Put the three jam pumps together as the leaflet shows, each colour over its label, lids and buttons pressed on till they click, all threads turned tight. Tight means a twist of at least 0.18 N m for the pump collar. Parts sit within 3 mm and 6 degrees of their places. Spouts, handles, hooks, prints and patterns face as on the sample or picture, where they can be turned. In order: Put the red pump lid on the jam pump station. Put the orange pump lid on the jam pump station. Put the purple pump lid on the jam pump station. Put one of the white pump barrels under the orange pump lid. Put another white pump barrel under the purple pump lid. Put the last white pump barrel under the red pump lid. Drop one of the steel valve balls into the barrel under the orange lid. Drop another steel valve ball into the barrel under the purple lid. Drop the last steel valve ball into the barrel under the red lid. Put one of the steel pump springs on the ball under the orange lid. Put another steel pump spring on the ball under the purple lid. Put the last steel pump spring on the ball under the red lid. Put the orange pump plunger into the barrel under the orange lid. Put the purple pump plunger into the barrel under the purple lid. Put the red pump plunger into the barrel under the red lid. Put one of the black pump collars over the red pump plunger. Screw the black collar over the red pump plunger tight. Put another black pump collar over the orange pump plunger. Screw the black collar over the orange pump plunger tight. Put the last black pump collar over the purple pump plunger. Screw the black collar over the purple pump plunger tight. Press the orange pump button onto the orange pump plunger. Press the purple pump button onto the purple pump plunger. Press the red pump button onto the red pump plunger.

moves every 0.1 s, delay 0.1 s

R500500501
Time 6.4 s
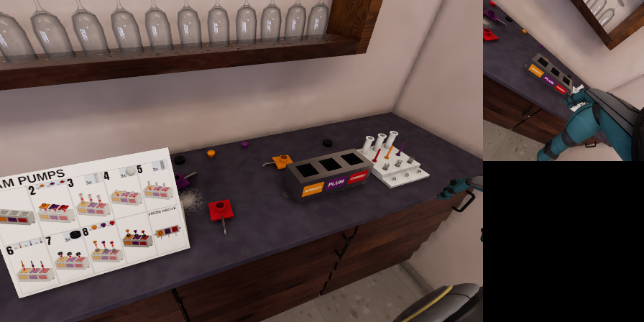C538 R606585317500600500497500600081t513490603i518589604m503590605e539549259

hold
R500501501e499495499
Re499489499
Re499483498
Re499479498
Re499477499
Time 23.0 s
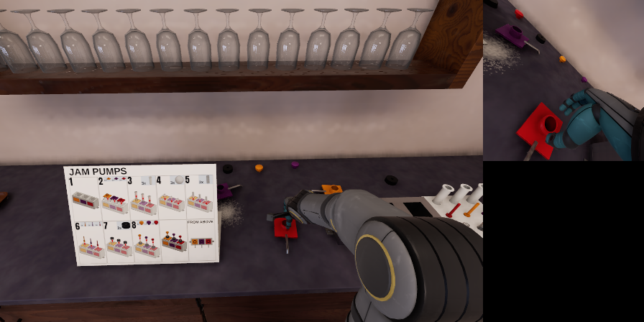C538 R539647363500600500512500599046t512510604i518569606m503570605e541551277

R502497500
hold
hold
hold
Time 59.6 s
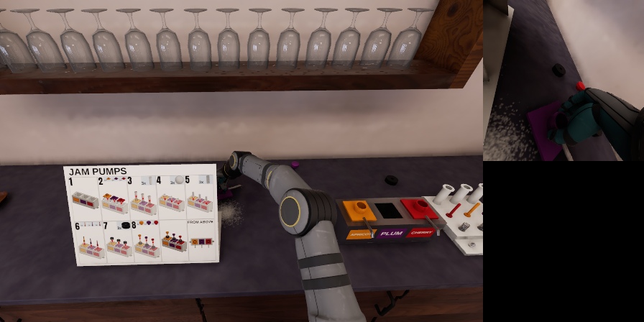C538 R480657406500600500429500571029t513515605i518556606m504558605e533587321

Rt501514498i499495498m500494499
Rt501512498i499497498m500496499
Rt501512498i500495499m500496499
Rm500495498
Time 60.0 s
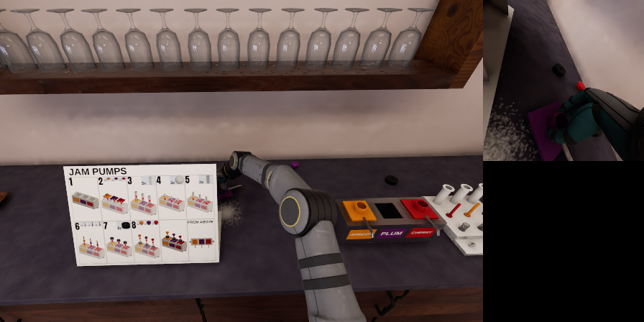C538 R480657406500600500429500571026t513518605i518557605m504557606e533587321

Ri500494498
Ri500494498
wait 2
R501489499
R504479499500502500500
R520471495500507500500
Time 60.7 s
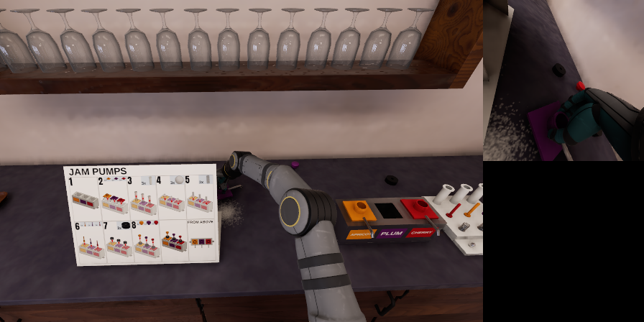C538 R481656406500600500429500571026t513517605i518556605m503556605e533586321

R538469490499514500500
R555470485499520500500t500512497
R564471482498524499500t500514497i499494499
R568472481498525499500t500515496i499493498m500494498
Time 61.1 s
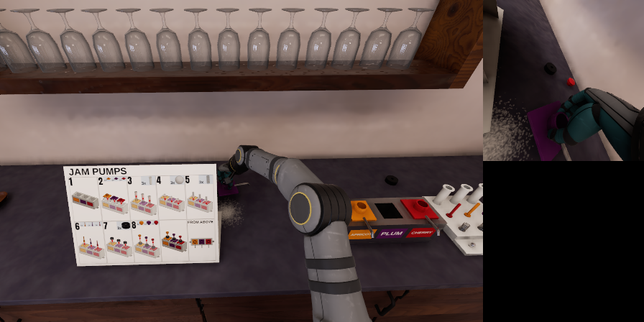C538 R491647403500600499440501580026t513518605i518556605m503556605e538573313

R570473481498526499500i499492498
R570473481498526499500
R570474481498526499500i500492498
R570474481498526499500m501493498
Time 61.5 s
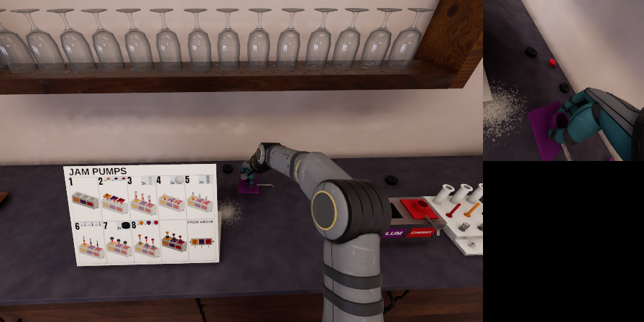C538 R513638397500600497465503594026t513518604i517556605m503557605e541562301

R569474481498525499500
R569474481497525499500
R569473481497525499500
R569473481497526499500
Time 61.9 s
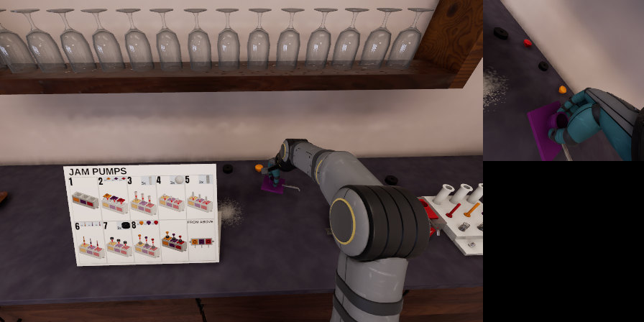C538 R534630390500600495492505600026t513518604i518556605m504557606e542556292

R569473481498526499500
R569474481498526499500
R570474481498526499500
R569474482498526499500
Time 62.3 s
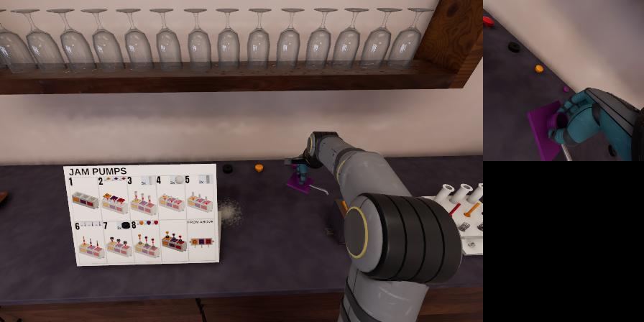C538 R556622384499600493520507598026t513518604i518556605m504557606e543554286

R569474482498525498500
R569474482498525498500
R569475481498525499500
R565484481498526499500
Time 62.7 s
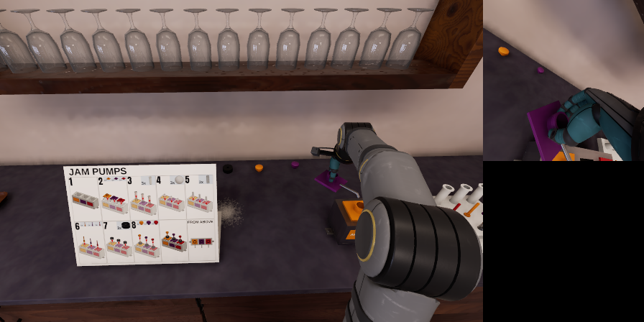C538 R577614378498600491546509589026t513518604i518556605m504557606e545553284

R561496480498526500500
R556510480498526500500
R553519480498526500500
R550524480498526500500e513506511
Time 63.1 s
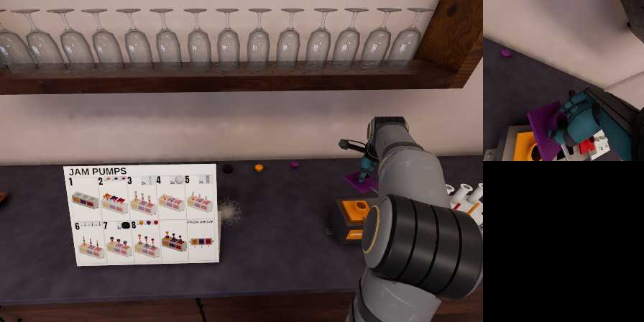C538 R596613372495599490569510572026t513518604i518556605m504557606e548554286

R548526480498526500500
R544526482498524501500t499510498i500495499m500494498
R538525484499521501500
R527523489499514500500
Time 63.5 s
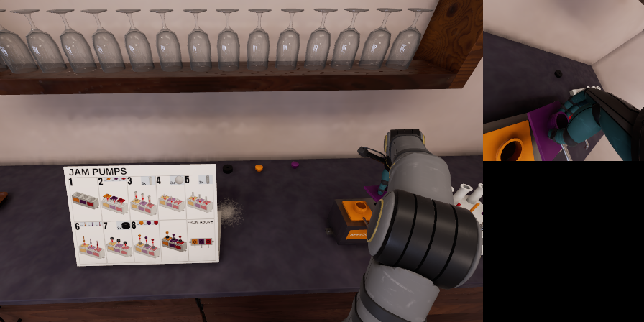C538 R610621365491599490585513551026t513518604i518556605m504557606e552557290

R516520493499508500500
R507513497
hold
hold
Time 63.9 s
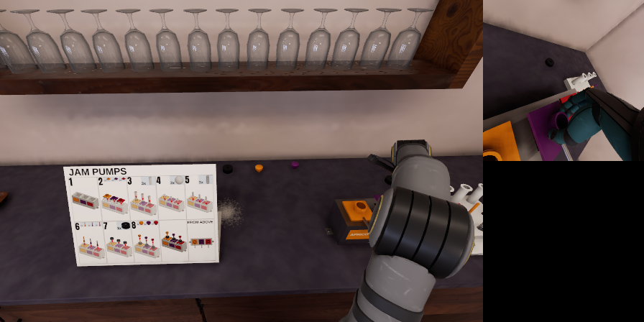C538 R616627363490599490590513542026t512518604i518556605m504557606e553558292

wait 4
R499500501
hold
hold
hold
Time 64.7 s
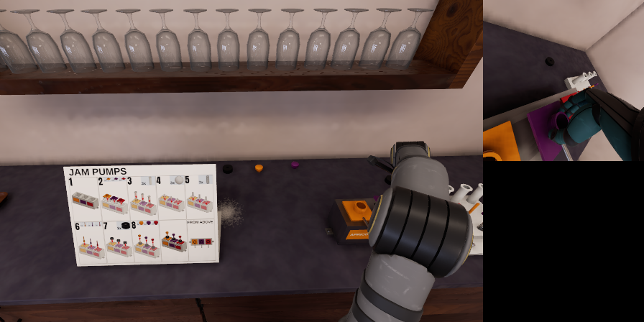C538 R616627363490599490590513542026t512518604i518556605m504557606e553558292

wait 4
R500503501499500498500t501511498m500493497
R500506502497499496500
R500508502
R500507501
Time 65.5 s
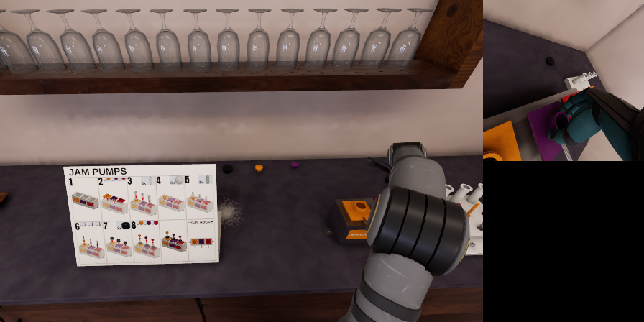C538 R616629363493599488590512542026t513518605i518556605m503556605e553559293

R502505502
R503503503
R505501505
R504500505
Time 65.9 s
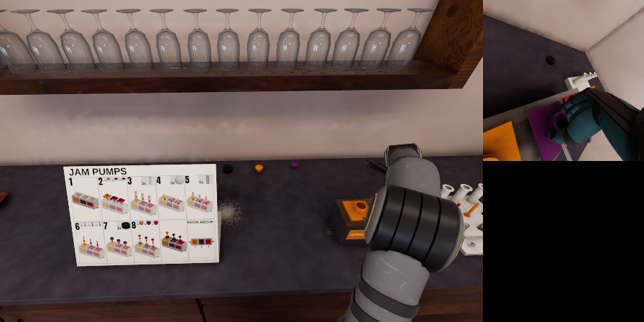C538 R616630364494599487590511542026t513518605i518556605m503556605e553560295

R503501502502500498500
R500503500504500496500
R499505498506500494500t500513498
R497506497507500493500t501515497i499495499
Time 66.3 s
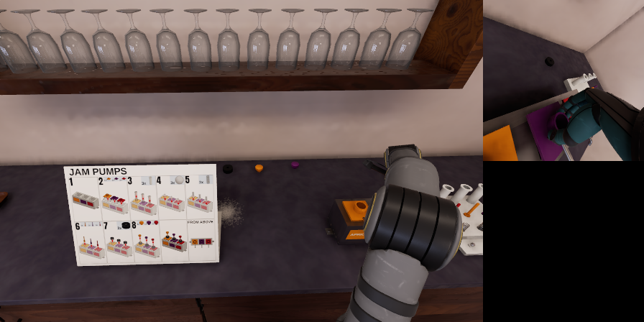C538 R617631364497599490590507543026t513516605i518555605m503555605e553559294

R497506496506500494500t501517496
R496506496505500496500
Rt501514497
Rt500511498i500496499
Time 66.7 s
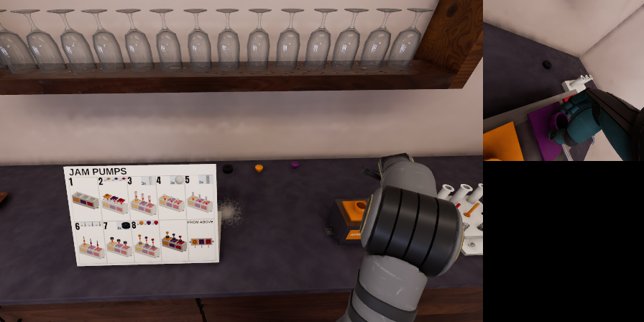C538 R616633363502600496590500543026t513518604i518556606m503556605e550557292

hold
hold
Rt500513497i500494498
Rt501514497i500493498m501493497
Rt501515497
hold
Ri499493498
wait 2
R500504500
R500508500
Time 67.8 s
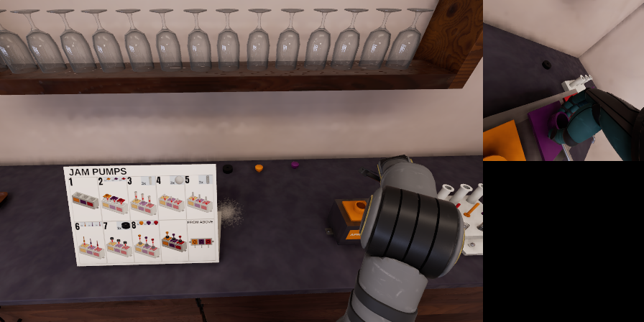C538 R616633363502600497590499543026t513518604i518556605m504557605e550557292

R500511500
R500514500
R500514501
R500515501499500500500
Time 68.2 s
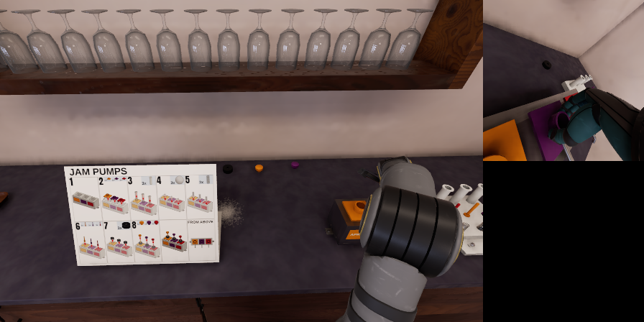C538 R616634364503600497590499543025t513518604i518556605m504557604e550557293

Ri500492498m500494500
hold
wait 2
R500509500
R500504500
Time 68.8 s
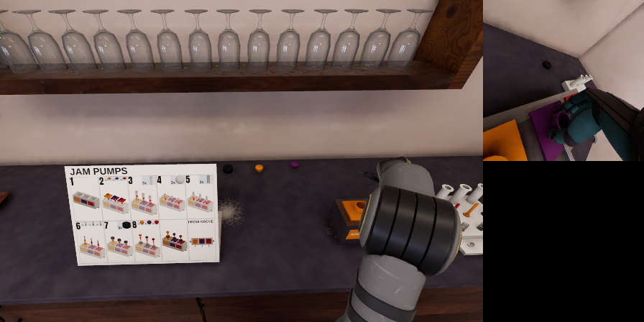C538 R616634364502600497590499543025t512518604i518556605m504557606e550558293

R500500500
R500496500
hold
hold
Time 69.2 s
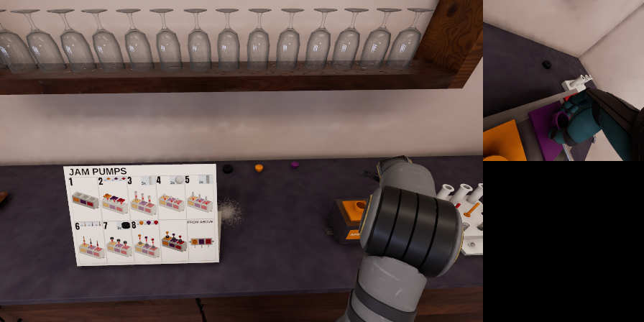C538 R616633363502600496590499543026t513518604i518556605m504557606e550557292

Rt501512498i499492498
Rt500510498i499494499m500494498
Rt500511498
Rt501512498i500492498
Rt501514497i500491497m500493497
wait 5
Rt500507499i500496499m500497499
Rt500501500i500500501m500499500
Rt500499500i500501500m500501500
Rt500498500i500501500m500502500
Rt500498499i500502499m500502499
Rt500497500i500503500m500503500
Rt500494500i500508500m500508500
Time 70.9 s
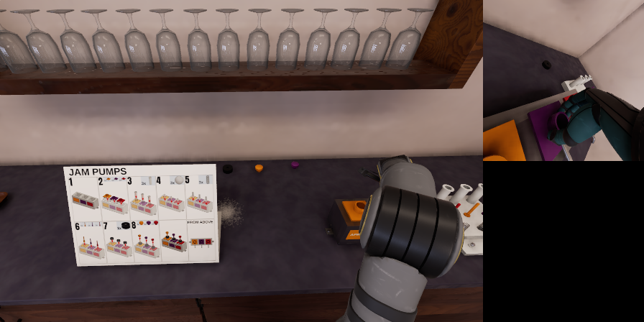C538 R616633363503600496590499543031t513516604i518559605m503560606e550557292

Rt500496500m500507500
Rt500498500
hold
hold
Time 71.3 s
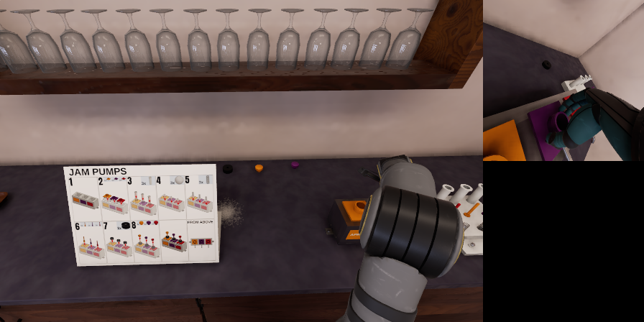C538 R616633363503600496590499543042t513512605i518566605m503567606e550557292

hold
Ri499500500
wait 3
R500490501i500501500
R498481502500499500500
R487476510500495499500
R474478520500489499500
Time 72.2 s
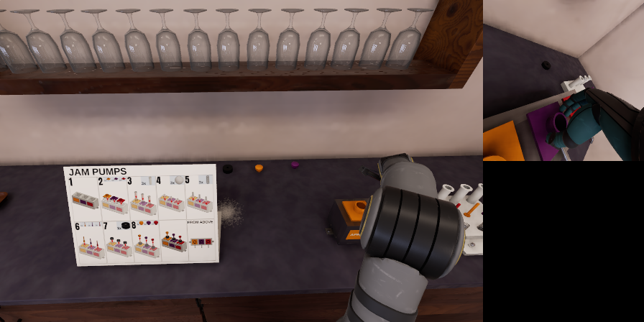C538 R615630363503600496590499543043t513512605i517567605m503567606e549556290

R459485530500484499500
R451492537501481499500
R445497540501480498500
R444499542501480498500
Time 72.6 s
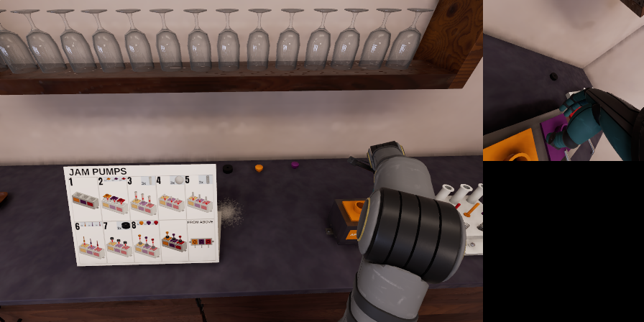C538 R604625373504600497582498557043t513512605i517567605m503567606e546556290

R443499543501480498500
R443499542501480499500
R443499542501480499500
R444499541500480499500
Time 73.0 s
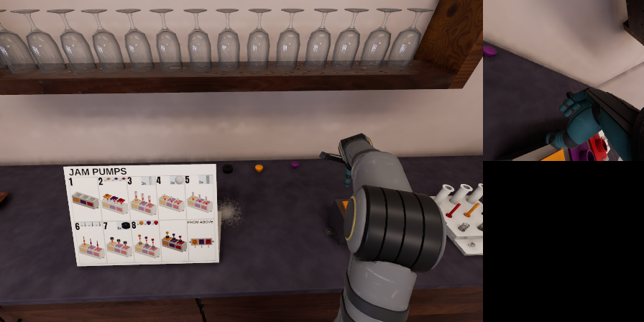C538 R586625386507600499568496574043t513512605i517567605m503567606e544557294

R450499537500482498500
R457499532501485499500
R467500524501488499500
R477499517501492500500
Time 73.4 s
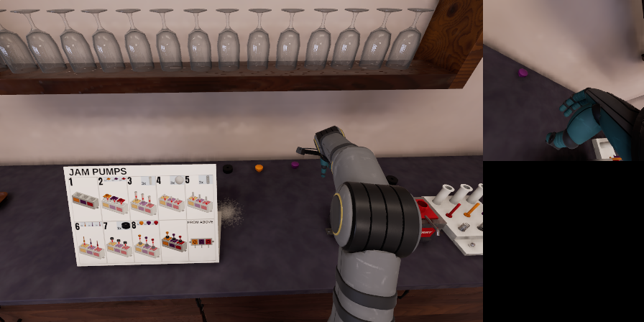C538 R571624397509600501553495585043t513512605i517567605m503567606e542560299

R487500510
R494500505500498500500
hold
hold
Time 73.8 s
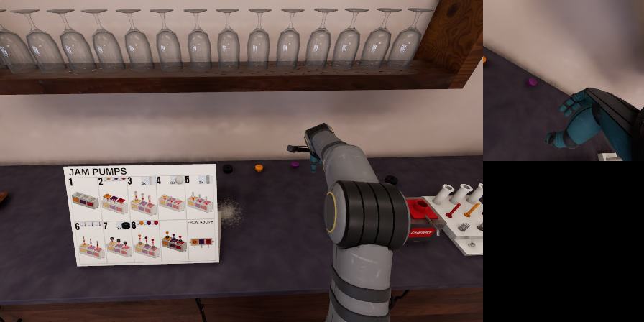C538 R566624401509600502548494588043t513512605i517567605m503567606e542561300

hold
hold
hold
R501500499
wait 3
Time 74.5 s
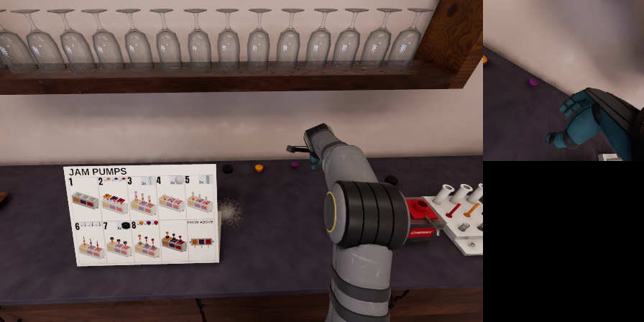C538 R566624401509600502548494588043t513512605i517567605m503567606e542561300

hold
B500498500
B499492500
B497483500
B496473500
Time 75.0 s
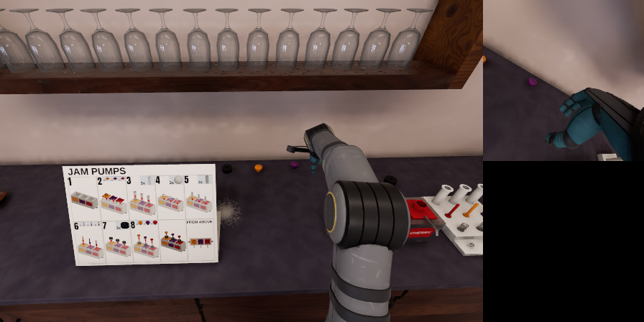C538 R566624401509600502548494588043t513512605i517567605m503567606e543561300

B494464500
B493455500
B492448500
R502499500 B491442500
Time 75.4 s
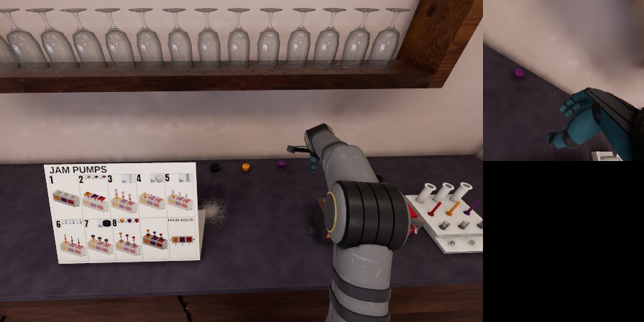C538 R566624401509600502548494588043t513512605i517567605m503567606e542561300

B490437500
B490432500
B490429500
B489427500
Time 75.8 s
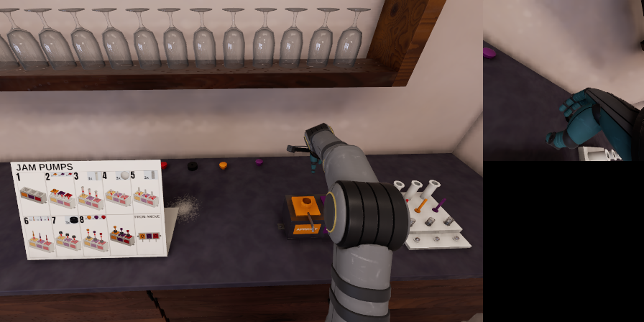C538 R566624401509600502548494588043t513512605i517567605m503567606e542561300

B488427500
B489428500
B489430500
B490433500
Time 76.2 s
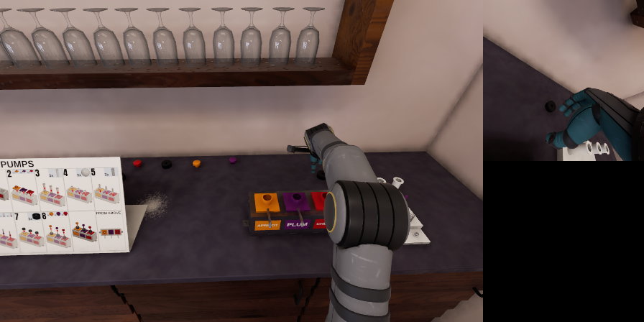C538 R566624401509600502548494588043t513512605i517567605m503567606e542561300

R500500500 B490438500
B492444500
B492450500
B494458500
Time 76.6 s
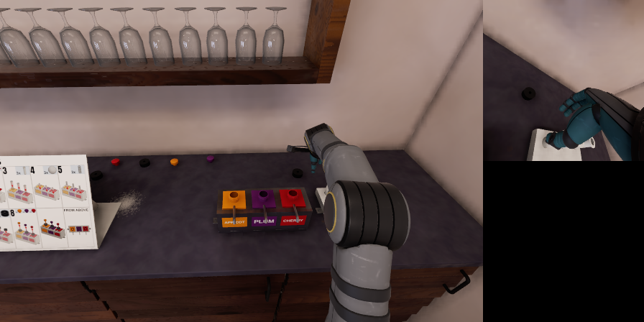C538 R566624401509600502548494588043t513512605i517567605m503567606e541561300

B495466500
B496475500
B497485500
B499494500
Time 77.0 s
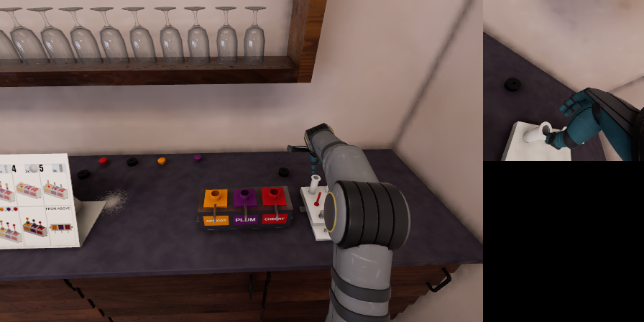C538 R566624401509600502548494588043t513512605i517567605m503567606e541561300

hold
hold
hold
hold
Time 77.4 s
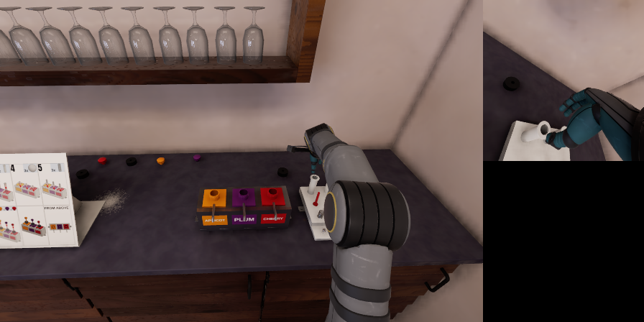C538 R566624401509600502548494588043t513512605i517567605m503567606e542561300

R503507500
R504515500
R506519500
R506517500
R504511500
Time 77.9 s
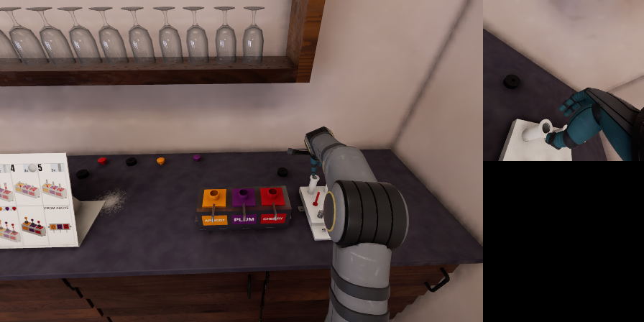C538 R567628401509600502548494588043t513512605i517567605m503567606e542562301

R502506500
hold
hold
hold
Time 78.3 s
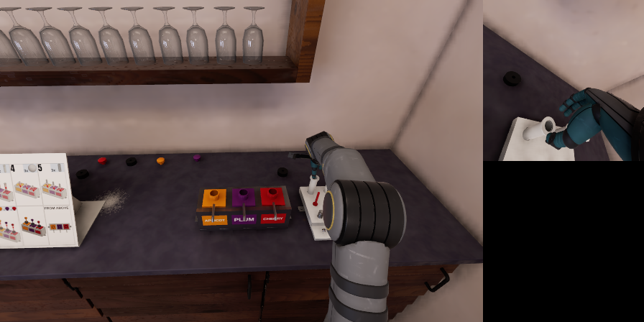C538 R568631401509600502548494588043t513512605i517567605m503567606e542562302

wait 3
R501506500
R501512501
R501520501
R500522501
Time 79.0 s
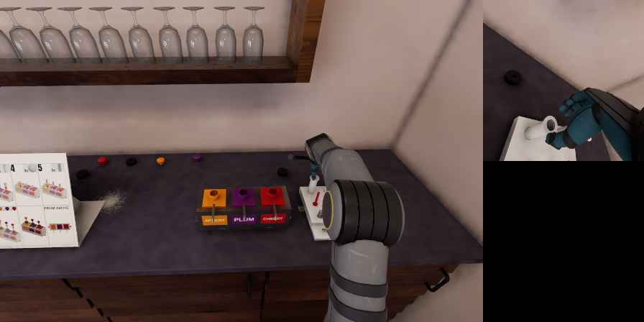C538 R568634401509600502548494588043t513512605i517567605m503567606e542563303

R500520500
R500516500
R501510500
hold
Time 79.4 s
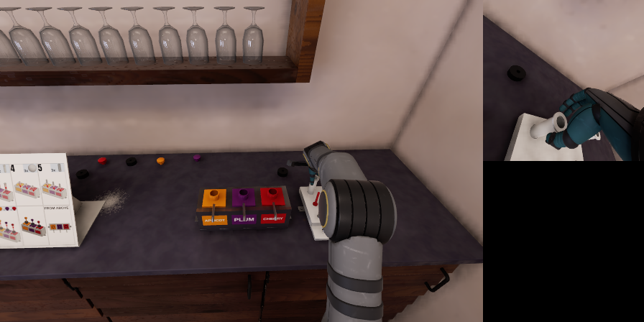C538 R568639401509600502548494588043t513512605i517567605m503567606e541564304

hold
Rt500503500i500497500m501496500
Rt500505500i500495500m501494500
Rt500505500i500495500
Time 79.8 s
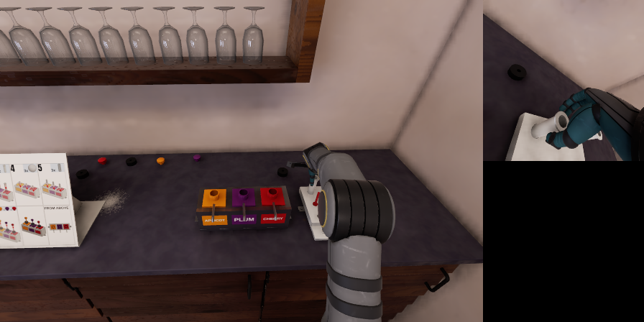C538 R568640401509600502548494588038t513514605i517565605m504564606e541565304

Rt500505500i500495500m500494500
Rt500504500i500494500m500494500
Rt500504500i500494500m500494500
Rt500505500i500494500m500494500
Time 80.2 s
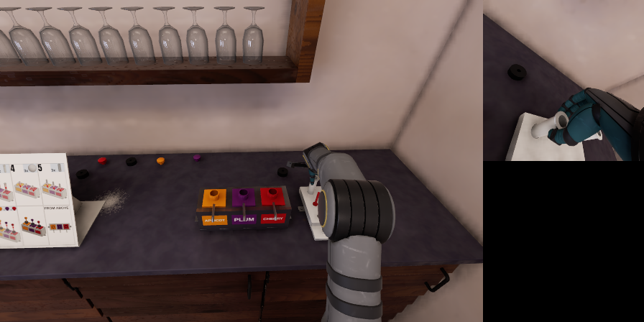C538 R568640401509600502548494588026t513519605i517558606m504557606e541565304

Rt500505500i500494500m500494500
Rt500505500i500494500m500494500
Rt500502499i500498499m500498499
Rt500507498i500497498m500498498
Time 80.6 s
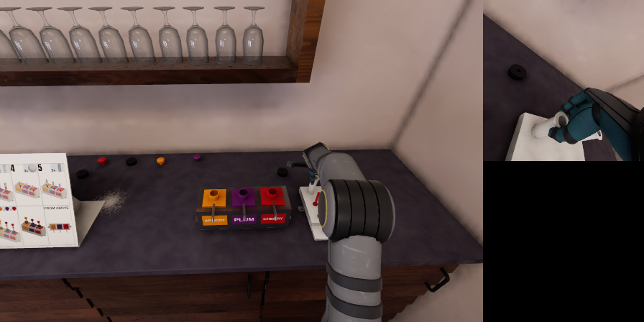C538 R568640401509600502548494588021t513520605i517554606m504553606e541565304

Rt501512497i500495498m500497498
hold
hold
R500490500t500509498m500496498
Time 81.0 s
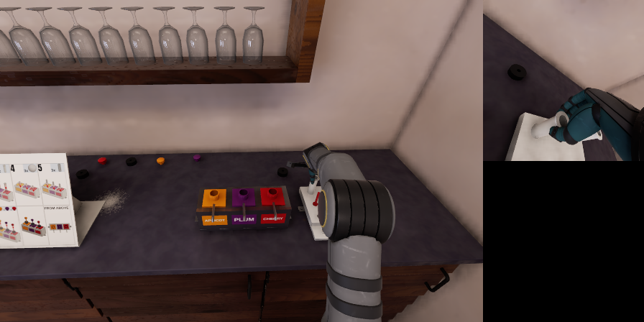C538 R568640401509600502548494588019t513522604i518554605m504554606e541565304

R499478500
R496461499
R491448497
R485439495
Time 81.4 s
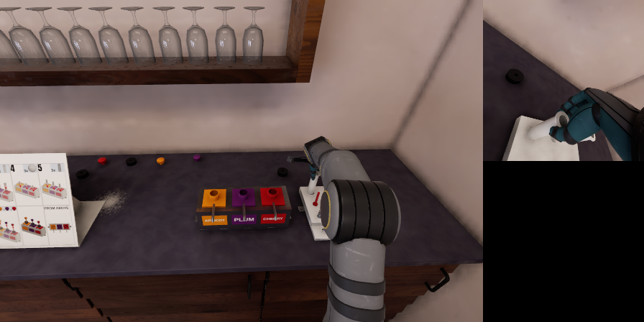C538 R567630401509600502548494588019t513522604i518554605m503554605e541562301

R479435493
R469437491
R461443488
R449457485
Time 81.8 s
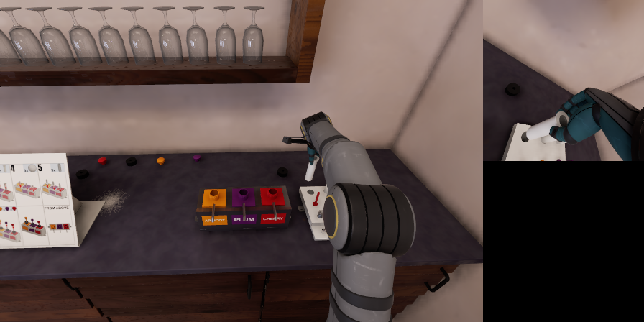C538 R559611398509600502548494588019t513522604i518554605m503554605e539558295

R440472482
R434485481
R431494480
R430498480
